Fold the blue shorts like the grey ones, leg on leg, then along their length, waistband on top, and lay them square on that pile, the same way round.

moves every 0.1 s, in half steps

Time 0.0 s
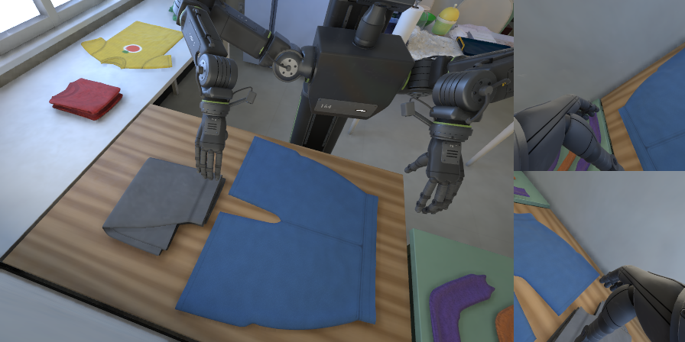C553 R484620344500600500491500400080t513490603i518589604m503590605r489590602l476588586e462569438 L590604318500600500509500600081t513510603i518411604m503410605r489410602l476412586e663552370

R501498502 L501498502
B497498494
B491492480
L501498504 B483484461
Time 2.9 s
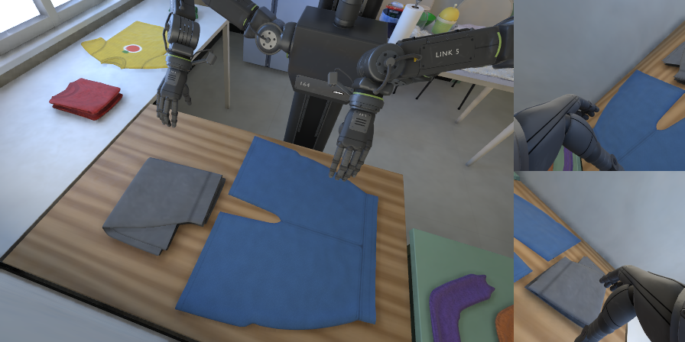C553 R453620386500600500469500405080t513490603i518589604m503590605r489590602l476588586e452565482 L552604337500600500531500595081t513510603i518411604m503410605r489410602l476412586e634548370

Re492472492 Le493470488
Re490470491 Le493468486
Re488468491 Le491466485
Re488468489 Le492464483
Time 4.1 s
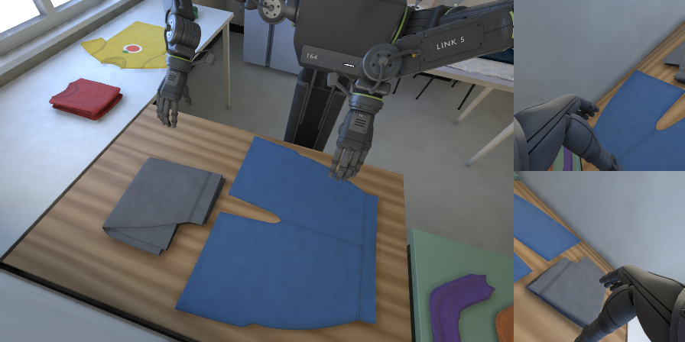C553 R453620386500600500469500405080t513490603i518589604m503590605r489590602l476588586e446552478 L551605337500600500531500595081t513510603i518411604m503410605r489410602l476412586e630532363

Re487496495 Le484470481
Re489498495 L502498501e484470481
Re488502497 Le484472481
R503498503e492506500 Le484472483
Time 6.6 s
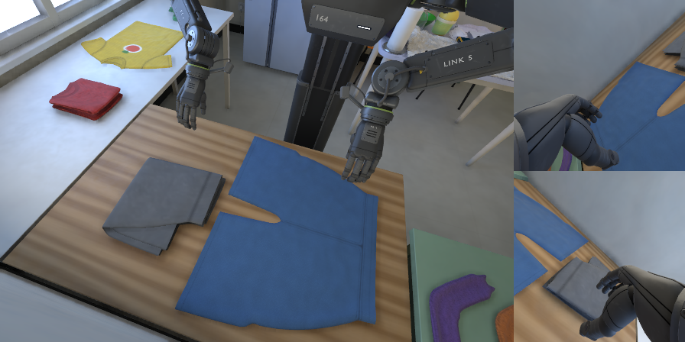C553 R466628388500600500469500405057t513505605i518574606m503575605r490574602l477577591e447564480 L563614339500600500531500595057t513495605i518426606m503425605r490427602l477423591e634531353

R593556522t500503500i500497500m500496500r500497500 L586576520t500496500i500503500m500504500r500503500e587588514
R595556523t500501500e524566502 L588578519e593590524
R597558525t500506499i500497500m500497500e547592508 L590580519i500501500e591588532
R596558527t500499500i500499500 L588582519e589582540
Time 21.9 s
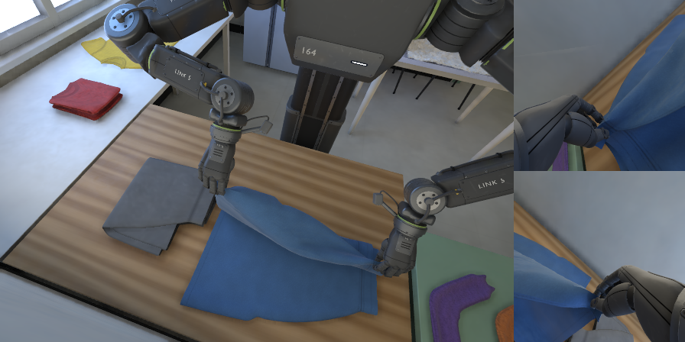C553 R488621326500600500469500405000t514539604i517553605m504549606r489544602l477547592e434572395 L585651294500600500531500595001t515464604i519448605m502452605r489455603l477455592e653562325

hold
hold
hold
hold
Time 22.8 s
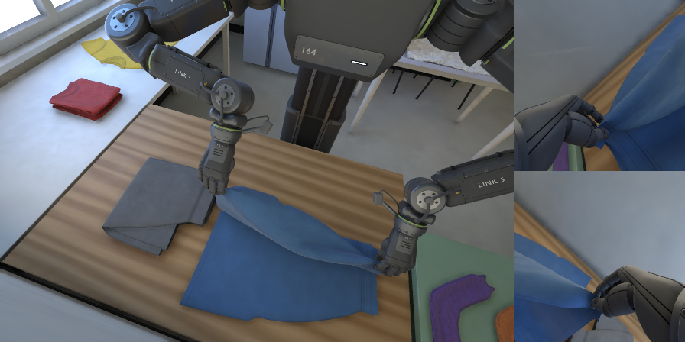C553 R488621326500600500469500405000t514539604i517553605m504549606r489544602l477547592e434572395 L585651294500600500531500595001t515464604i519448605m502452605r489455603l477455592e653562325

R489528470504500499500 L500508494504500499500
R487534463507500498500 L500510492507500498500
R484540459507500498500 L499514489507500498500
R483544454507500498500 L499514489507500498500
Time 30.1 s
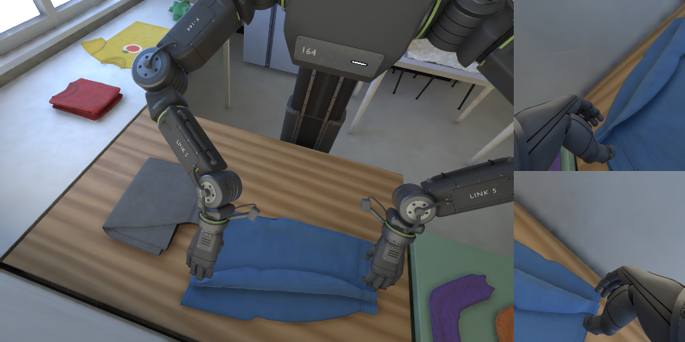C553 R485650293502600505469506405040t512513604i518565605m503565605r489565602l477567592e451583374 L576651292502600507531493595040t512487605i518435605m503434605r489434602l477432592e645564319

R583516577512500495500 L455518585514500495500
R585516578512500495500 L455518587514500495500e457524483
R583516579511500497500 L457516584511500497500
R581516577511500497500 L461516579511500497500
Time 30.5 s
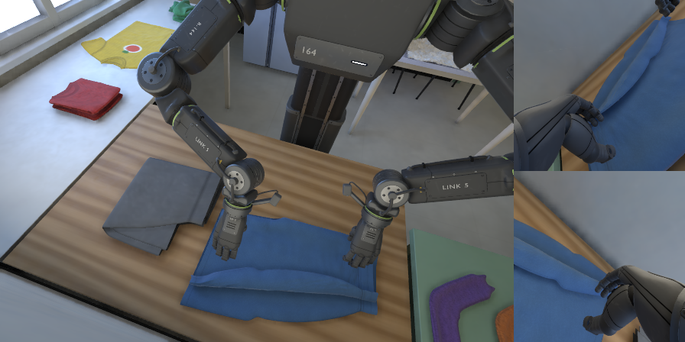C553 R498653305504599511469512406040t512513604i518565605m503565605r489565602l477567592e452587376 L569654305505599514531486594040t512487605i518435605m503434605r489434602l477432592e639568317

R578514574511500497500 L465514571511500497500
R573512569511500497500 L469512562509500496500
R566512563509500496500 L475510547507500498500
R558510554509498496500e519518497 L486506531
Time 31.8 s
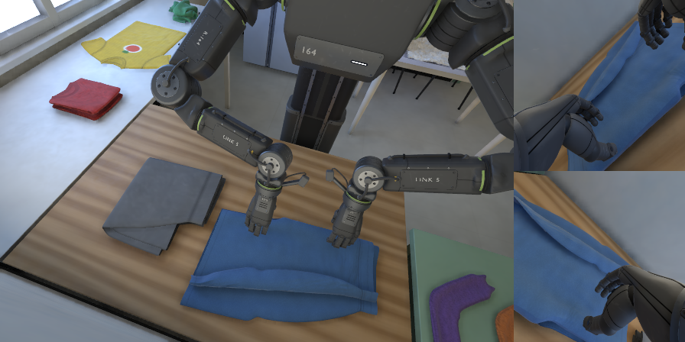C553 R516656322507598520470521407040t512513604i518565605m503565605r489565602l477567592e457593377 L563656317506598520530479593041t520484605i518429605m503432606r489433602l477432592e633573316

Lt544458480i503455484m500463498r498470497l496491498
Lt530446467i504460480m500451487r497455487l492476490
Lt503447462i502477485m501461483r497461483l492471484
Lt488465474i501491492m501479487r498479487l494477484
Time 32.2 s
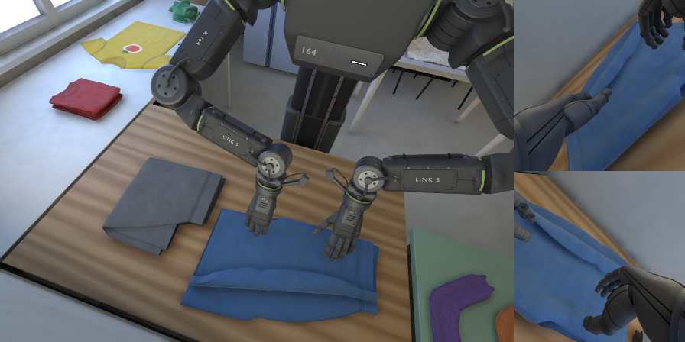C553 R516656322506598520470521407040t512513604i518565605m503565605r489565602l477567592e457593377 L563656317506598520530479593028t559423567i522385587m503380594r486386589l468405580e633573316

Lt486483488i501494494m500491492r499492493
Lt493496499m500494494r500494494l499496495
Ri500501500 Lt496499501m500495495
Rt513507501i500509500m500504501r500501500 Lr500497497l500499498
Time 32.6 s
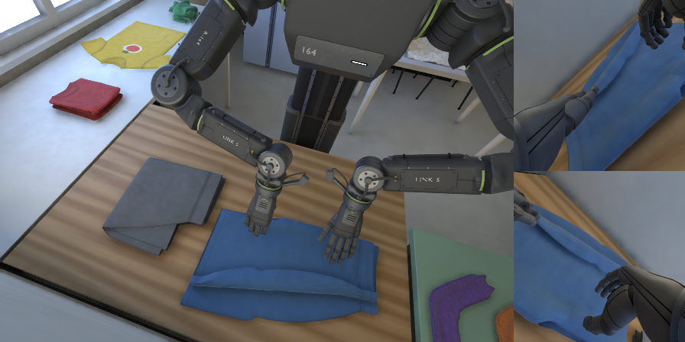C553 R516656322506598520470521407040t513513604i518566605m503566605r489566602l477567592e457593377 L563656317506598520530479593025t547414563i523380582m504372586r486379582l467398572e633573316

Rt534523495i502527496m500517502r500511501l499503499
Rt543541482i504544484m500537498r498530498l496511497 Lt500499500
Rt531553467i504540480m500549487r497545487l492526489
Rt501554462m500539483r497539483l492527485
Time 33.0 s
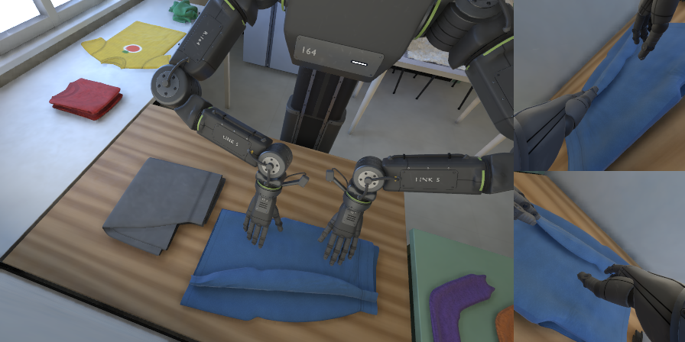C553 R516656322506598520470521407039t561560582i522612590m503611600r487604596l471586586e457593377 L563656317506598520530479593025t547413563i523380582m504371586r485378582l467397571e633573316

Ri501508493r498520487l495520487
Rt491516487i501506494m501509492r499508493l498509492
Rt495505496m501506495r499506494l499505495
R499500502t497502499m500504496l499504494 L499500502
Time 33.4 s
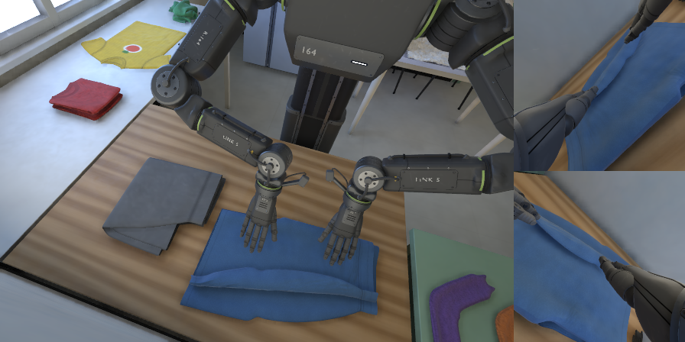C553 R516656322506598520470521407025t550586562i523620582m504627588r485620584l467600575e457593377 L563656317506598520530479593025t547413563i523380582m504371586r485378582l467397571e633573316

R501512502m500503497l499503496 L499512502
R501526504t498501501l499502497 L501526504
R501540504 L501540504e485518502
R501548504 L501546502
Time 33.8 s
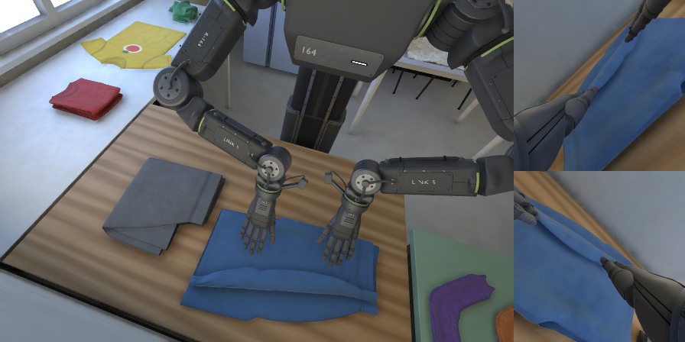C553 R516660322506598520470521407025t547587563i523620582m504629586r485621582l467601574e458595377 L563660317506598520530479593025t547413563i523380582m504371586r485378582l467397571e632574316

R499550504 L499548502
R499550502 L500548500
R500544500 L499542498500500500500
R499538498 L499536496
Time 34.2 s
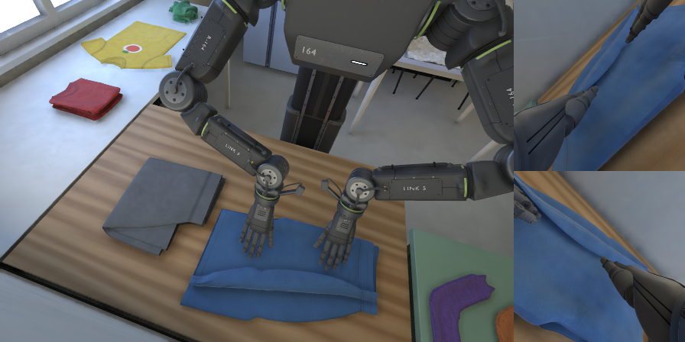C553 R516668322507598520470521407025t547587563i523620582m504629586r485621582l467601574e461597378 L562668317506598520530479593025t547413563i523380582m504371586r485378582l467397571e630578317

R497528495 L498528493
R497520495 L496520491
R498512493 L496514491
R498506493 L496506491
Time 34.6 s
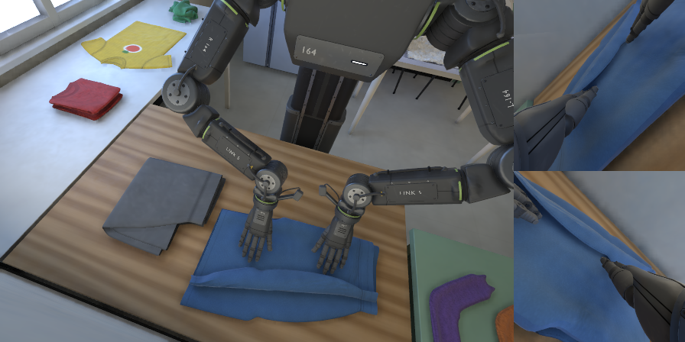C553 R515671321506598520470521407025t547587563i523620582m504629586r485621582l467601574e462598378 L562671315506598520530479593025t547413563i523380582m504371586r485378582l467397571e628580318

R495502488 L495502486
R492500481e504492485 L492500481
R491500477 L491500477
R492500475 L490498475
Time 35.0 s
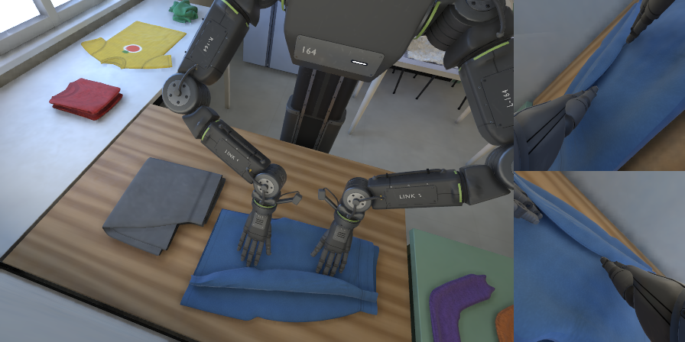C553 R514672318507598520470521407025t547587563i523620582m504629586r485621582l467601574e463598377 L561672312506598520530479593025t547413563i523380582m504371586r485378582l467397571e627580317

R490498475 L490498475e486492490
R490498475 L490498475e484490490
R490498475 L490498475
R492498473 L490498475
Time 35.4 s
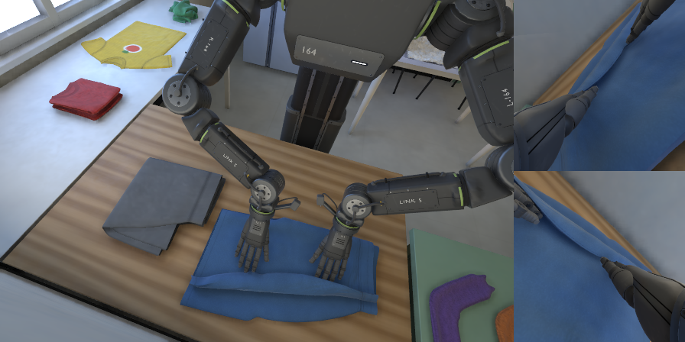C553 R513672313507598520470521407025t547587563i523620582m504629586r485621582l467601574e464597375 L559671308506598520530479593025t547413563i523380582m504371586r485378582l467397571e625579316

R491498473 L492498473
R492498475 L492500475
R492498483
R496498491 L496498491
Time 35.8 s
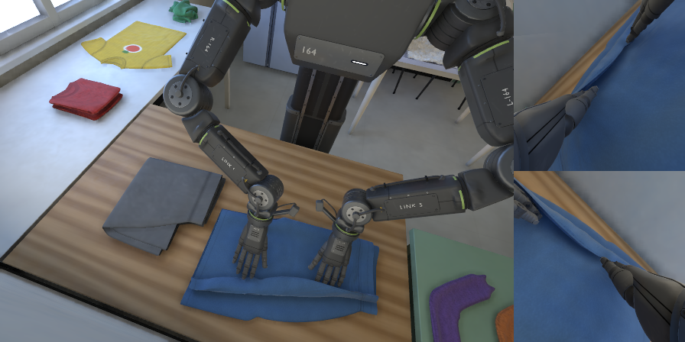C553 R512672310507598520470521407025t547587563i523620582m504629586r485621582l467601574e465596373 L558672304506598520530479593025t547413563i523380582m504371586r485378582l467397571e624578315

hold
hold
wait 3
R495498495 L497498495
R491496485 L495496486
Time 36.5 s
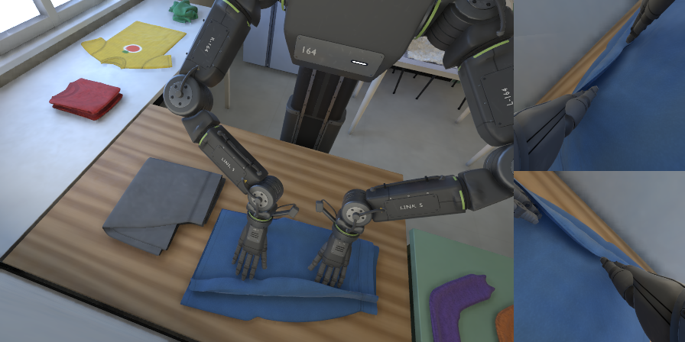C553 R511672309506598520470521407025t547587563i523620582m504629586r485621582l467601574e465596373 L558671303506598520530479593025t547413563i523380582m504371586r485378582l467397571e623578315

R488494476 L493494480
R486492474 L491492477
R485492471 L491492477
R485492471 L492492475
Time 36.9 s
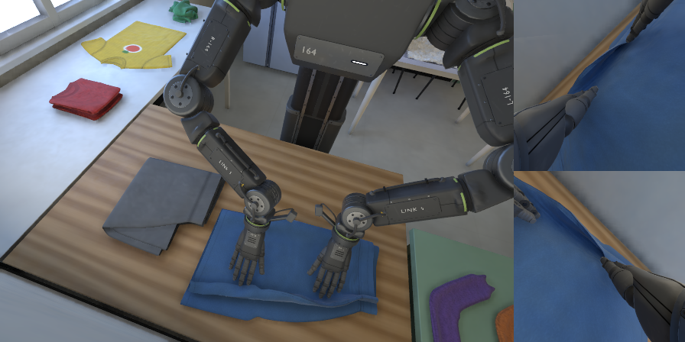C553 R509671305507598520470521407025t547587563i523620582m504629586r485621582l467601574e465595371 L557671300506598520530479593025t547413563i523380582m504371586r485378582l467397571e622577314

R485492471 L492494475
R484494473 L491494477
R484496473 L491496477
R484498473 L491498477
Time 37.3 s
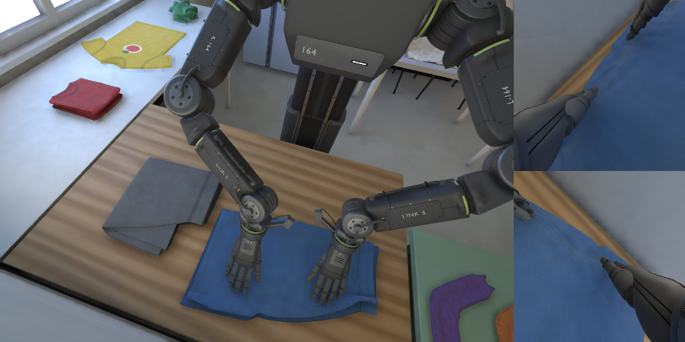C553 R507670300507598520470521407025t547587563i523620582m504629586r485621582l467601574e466594369 L556670296506598520530479593025t547413563i523380582m504371586r485378582l467397571e621576313

R485500471 L490502477e481496493
R485502471e514492479 L490504475e479496493
R485504471e514492479 L492504475
R484504473 L492504475
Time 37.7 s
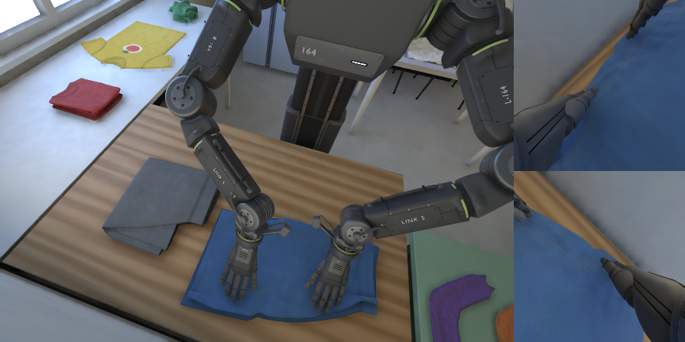C553 R505671295507598520470521407025t547587563i523620582m504629586r485621582l467601574e468593366 L554671292506598520530479593025t547413563i523380582m504371586r485378582l467397571e618576313

R484504473 L491504477
R484504473 L491504477
R484502473 L492502475
R487502472 L491500477
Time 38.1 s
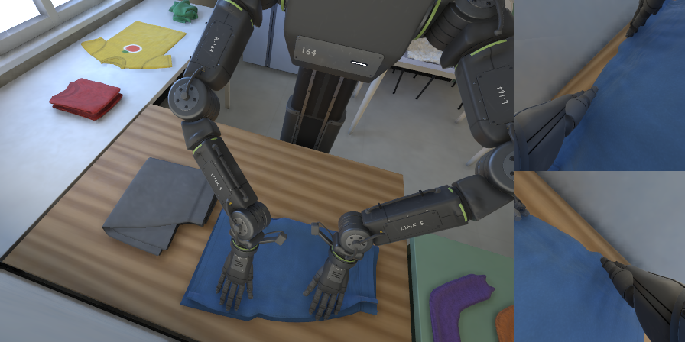C553 R502671291507598520470521407025t547587563i523620582m504629586r485621582l467601574e470592364 L553671288506598520530479593025t547413563i523380582m504371586r485378582l467397571e616576312

R484500473 L491498477
R486496474 L491496477
R487486478 L493486480
R489474485 L495476486
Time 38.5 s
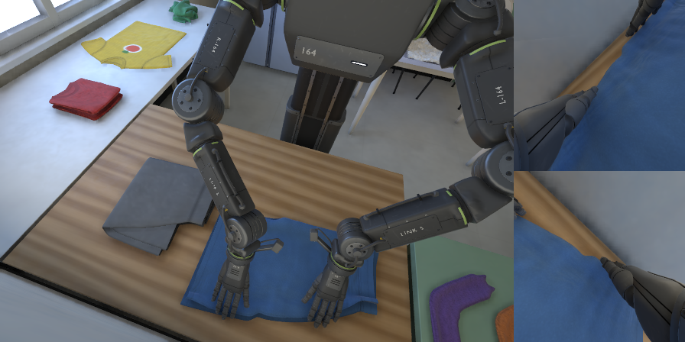C553 R500671286507598520470521407025t547587563i523620582m504629586r485621582l467601574e473592362 L552671284506598520530479593025t547413563i523380582m504371586r485378582l467397571e614576312

R497460495 L497462495
R503450505 L501452504e511466488
R506442516 L505442514e520462489
R510442523 L505440520
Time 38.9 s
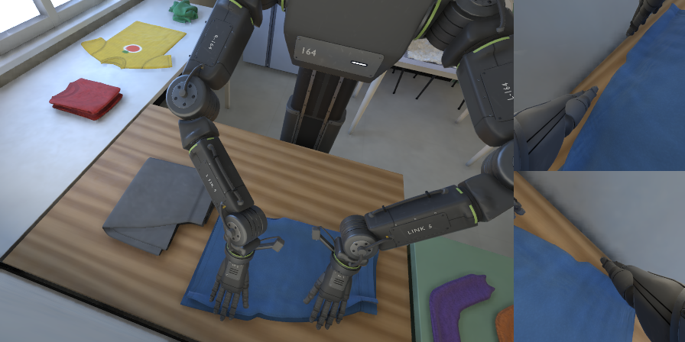C553 R500665286506598520470521407025t547587563i523620582m504629586r485621582l467601574e470589362 L552665283506598520530479593025t547413563i523380582m504371586r485378582l467397571e616572310

R507456520 L506456518
L505474514
R502488507 L502488507
hold
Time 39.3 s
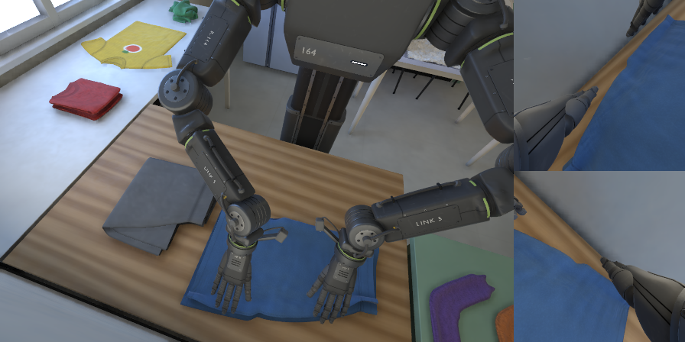C553 R501659288506598520470521407025t547587563i523620582m504629586r485621582l467601574e466588363 L552659285506598520530479593025t547413563i523380582m504371586r485378582l467397571e619569310

hold
hold
L523498516
L548496531
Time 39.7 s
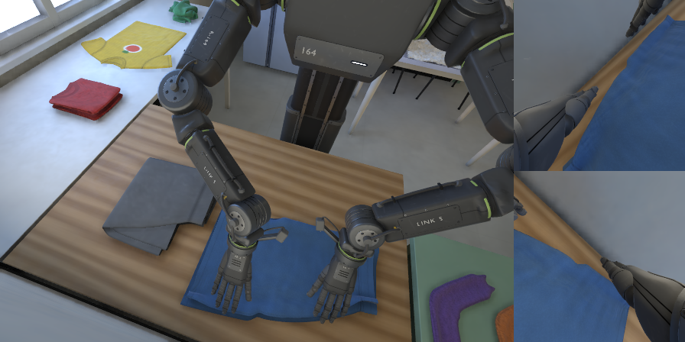C553 R501659288506598520470521407025t547587563i523620582m504629586r485621582l467601574e466588363 L553659286506598520530479593025t547413563i523380582m504371586r485378582l467397571e619568310

L573496544
L588496552
L596500554
L597504554e585488532
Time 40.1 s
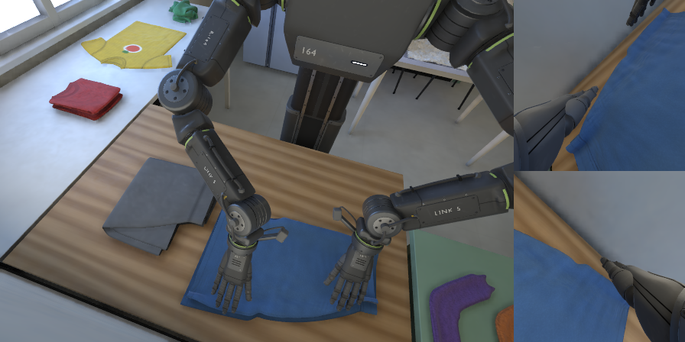C553 R501659288506598520470521407025t547587563i523620582m504629586r485621582l467601574e466588363 L565659293506598519530480593025t547413563i523380582m504371586r485378582l467397571e632567313

L594510551
L589514546
L581520538
L571524531
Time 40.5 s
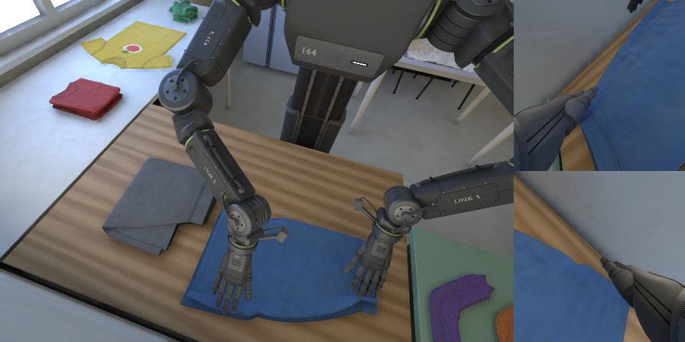C553 R501659288506598520470521407025t547587563i523620582m504629586r485621582l467601574e466588363 L579661300506598520530480593025t547413563i523380582m504371586r485378582l467397571e643566319

L558530523
L546530514
L535530509
L524528502
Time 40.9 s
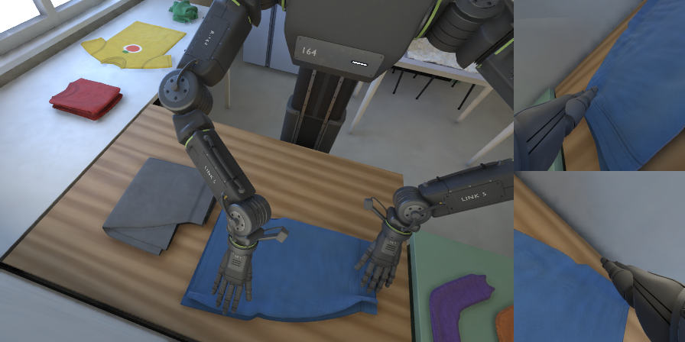C553 R501659288506598520470521407025t547587563i523620582m504629586r485621582l467601574e466588363 L587665303506598520530479593025t547413563i523380582m504371586r485378582l467397571e648568323

L512524493
L502518484
L494512476e477500484
L491508473e475500483
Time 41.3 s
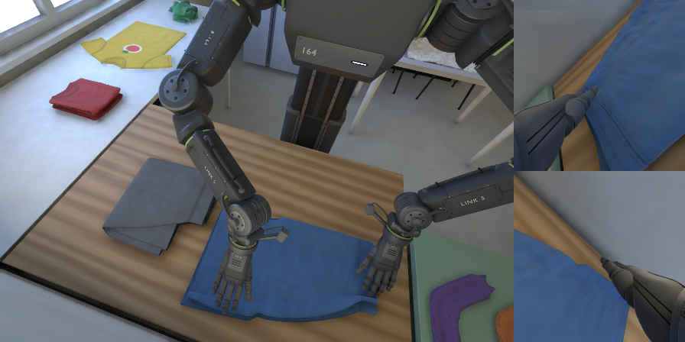C553 R501659288506598520470521407025t547587563i523620582m504629586r485621582l467601574e466588363 L589669301506598520530479593025t547413563i523380582m504371586r485378582l467397571e647569323

L489506472
L489506472
L490506475
L491506479
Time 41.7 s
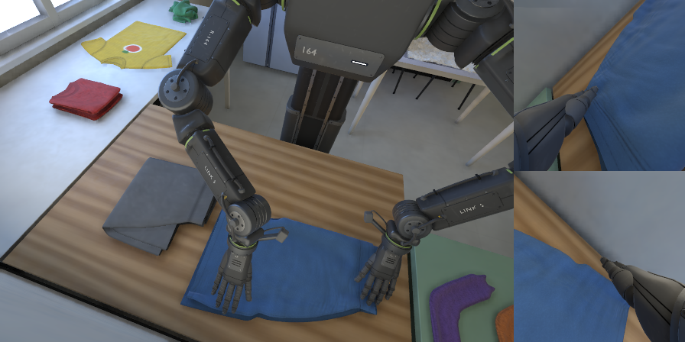C553 R501659288506598520470521407025t547587563i523620582m504629586r485621582l467601574e466588363 L587670296506598520530479593025t547413563i523380582m504371586r485378582l467397571e644569321

L493506486
hold
L499498498
L499486502
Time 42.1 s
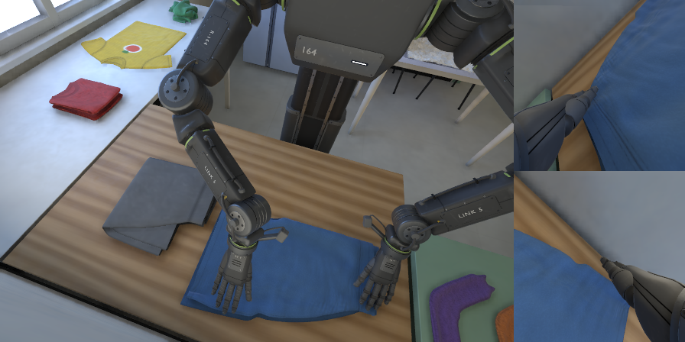C553 R501659288506598520470521407025t547587563i523620582m504629586r485621582l467601574e466588363 L586671294506598520530479593025t547413563i523380582m504371586r485378582l467397571e643569320

L497470505
L493454511
L487440517
L481430526
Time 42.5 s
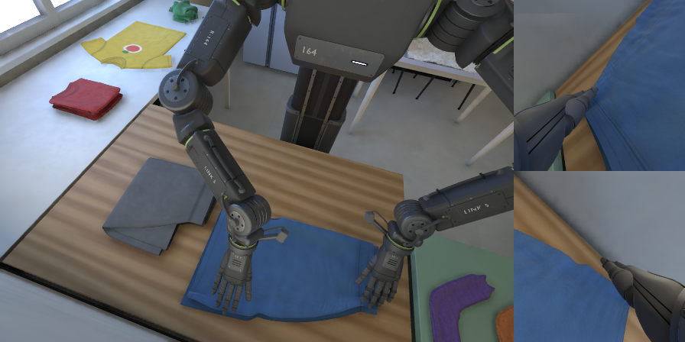C553 R501659288506598520470521407025t547587563i523620582m504629586r485621582l467601574e466588363 L586665295506598520530479593025t547413563i523380582m504371586r485378582l467397571e645567320

L473426532e511466497
L470432536
L476452529
L485472519
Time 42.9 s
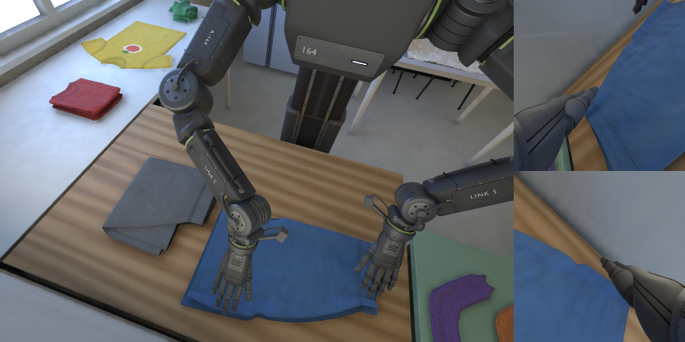C553 R501659288506598520470521407025t547587563i523620582m504629586r485621582l467601574e466588363 L582655299506598519530480593025t547413563i523380582m504371586r485378582l467397571e647562320

hold
hold
hold
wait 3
Rt509494503i499496504m500498502
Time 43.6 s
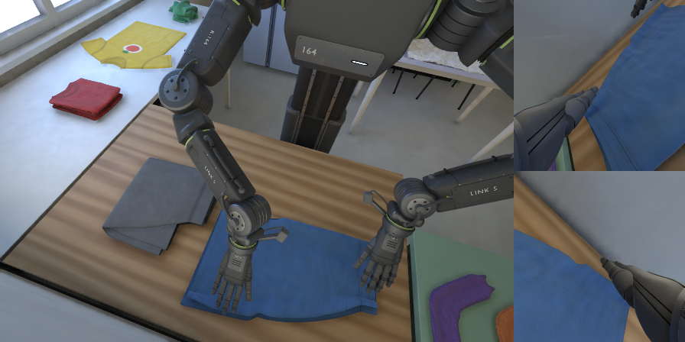C553 R501659288506598520470521407025t547587563i523620582m504629586r485621582l467601574e466588363 L581654300506598520530479593025t547413563i523380582m504371586r485378582l467397571e647562320

Rt519473517i497487513m500490509r501496504l500502498
Rt511447532i496480517m500476516r502489510l503498503
Rt483428538i496475517m500473515r503481514l506494506
Rt451428525m500473510r504474515l508488511
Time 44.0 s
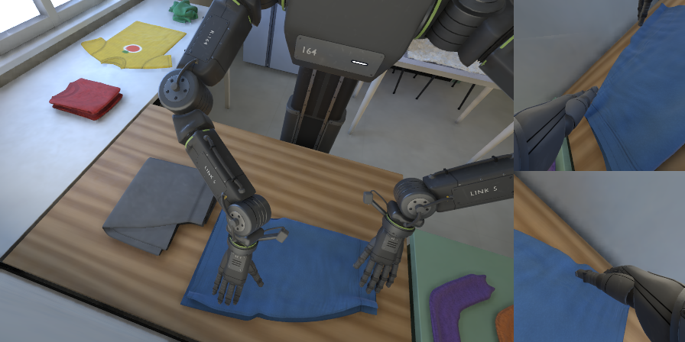C553 R501659288506598520470521407052t560539594i519600599m504607601r487610592l470599577e466588363 L581654300506598520530479593025t547413563i523380582m504371586r485378582l467397571e647562320

Rt455453510i499489505m500483504r503482510l506490508
Rt472475499r501489505
Rt489490497l502497502
hold
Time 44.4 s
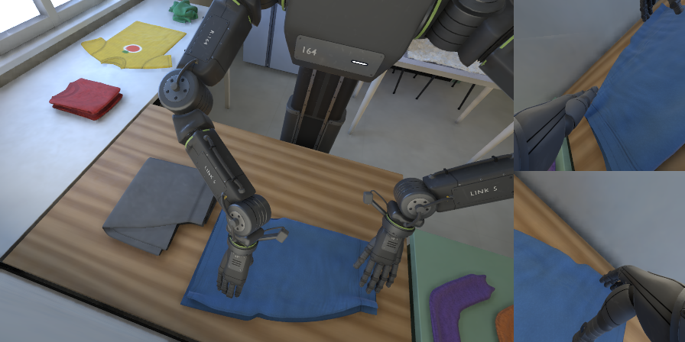C553 R501659288506598520470521407080t515491604i518589604m504590605r489591602l475589585e466588363 L581654300506598520530479593025t547413563i523380582m504371586r485378582l467397571e647562320

Rr500499500 Lt509506503i499504504m500502502
Lt519527517i498511512m500511510r501505505l500501502
Lt512553532i496523518m500522515r502514512l503505506
Lt483572538i496524517m500529515r503518514l506510511
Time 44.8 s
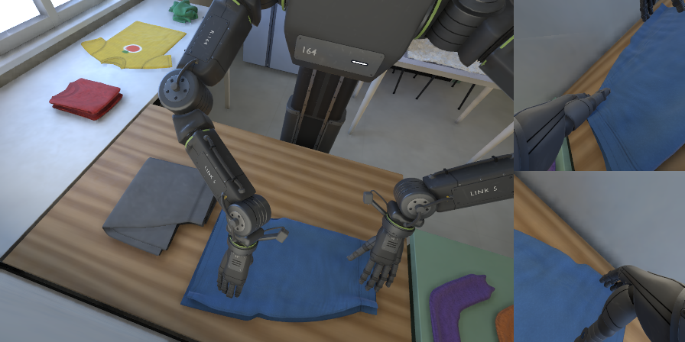C553 R501659288506598520470521407080t513489603i518589604m504590605r489590602l477588585e466588363 L581654300506598520530479593037t564437579i520392593m504383596r486384588l468398574e647562320

Lt451573525i498516510m500525510r503520513l508511511
Lt458548510i499510505m500516505r502515508
Lt472525498m500509501r501513505
Lt489509497l502503502
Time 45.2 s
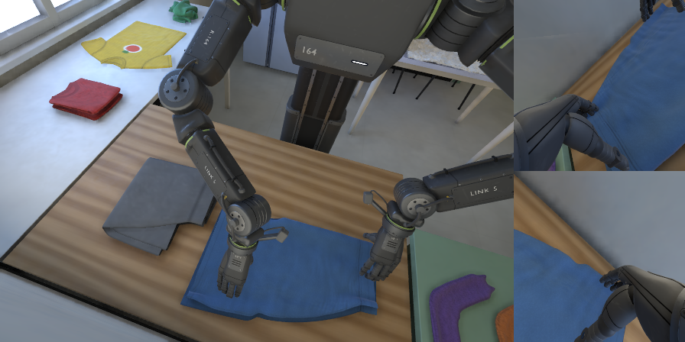C553 R501659288506598520470521407080t513489603i518589604m504590605r489590602l477588585e466588363 L581654300506598520530479593081t519507605i518410604m504409605r489406601l475411585e647562320

Lt494504499l501501501
R501498502
R504498501 B500498500
R509498498 B500495500
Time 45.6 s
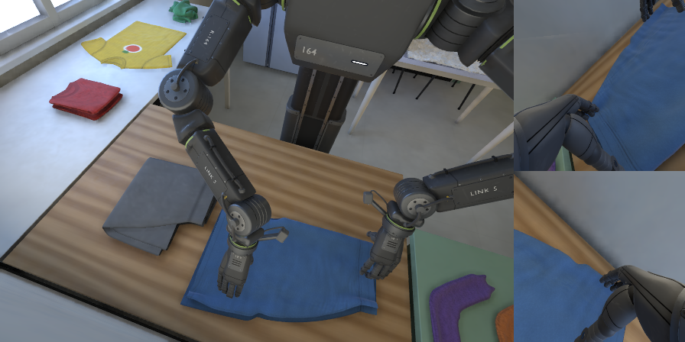C553 R501659288506598520470521407080t513489603i518589604m504590605r489590602l477588585e466588363 L581654300506598520530479593081t513511603i518411604m504411605r489410602l476412586e647562320

R513500497 B501493500
R519500499 B501491500
R524500496 B501489500
R530498495 B501487500
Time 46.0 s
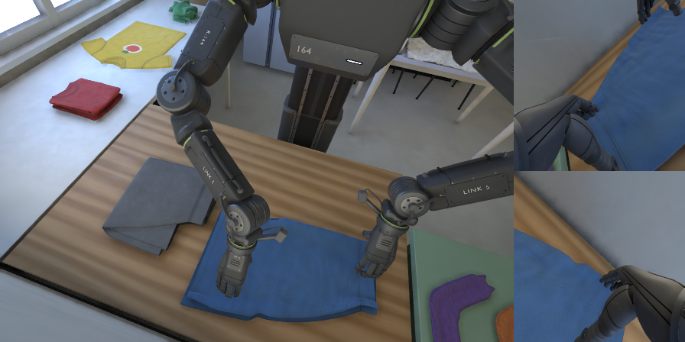C553 R500659288506598520470521407080t513489603i518589604m504590605r489590602l477588585e465588363 L577654301506598520530479593081t513511603i518411604m504411605r489410602l476412586e643562321

R534498495e526498480 B501485500
R537498493 B501484500
R537498493 B501484500
R539498494 B502484500
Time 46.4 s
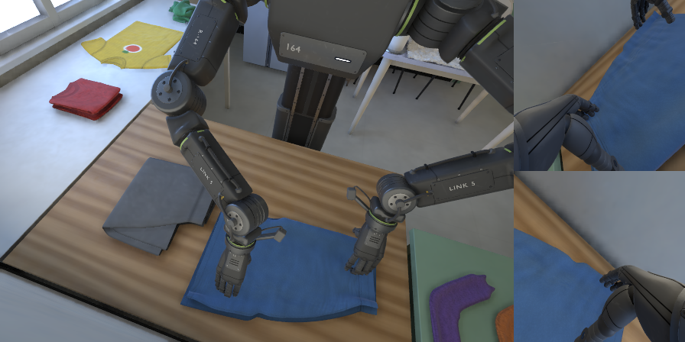C553 R500659289507598520470521407080t513489603i518589604m504590605r489590602l477588585e462588362 L571654303506598520530479593081t513511603i518411604m504411605r489410602l476412586e637562323

R539498492 B502485500
R539498492 B501485500
R537498493 B501487500
R532498496 B501488500
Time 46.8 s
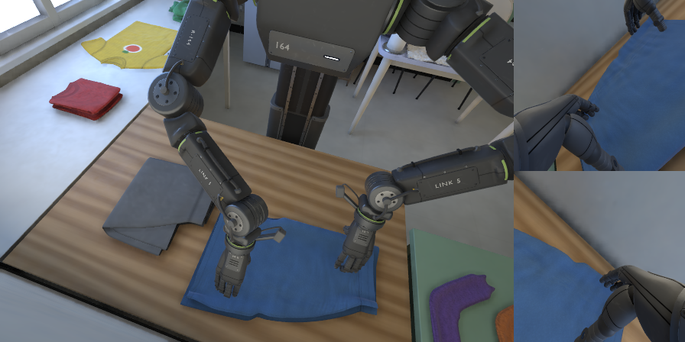C553 R500659288506598520470521407080t513489603i518589604m504590605r489590602l477588585e461588361 L565654304506598520530479593081t513511603i518411604m504411605r489410602l476412586e631562324

R528498497 B501490500
R524500496 B501491500
R517498498 B501494500
R513498499
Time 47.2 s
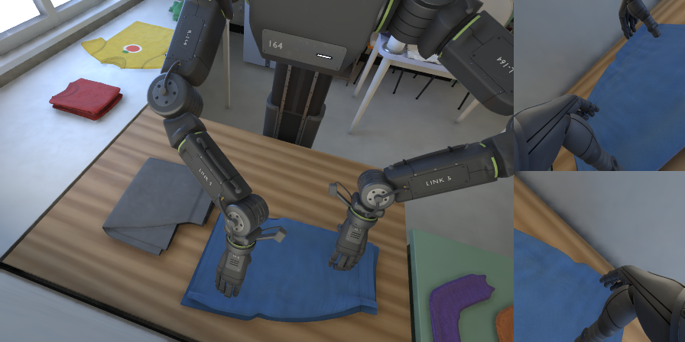C553 R500659288506598520470521407080t513489603i518589604m504590605r489590602l477588585e461589360 L561654305506598520530479593081t513511603i518411604m504411605r489410602l476412586e627562325

hold
hold
hold
hold
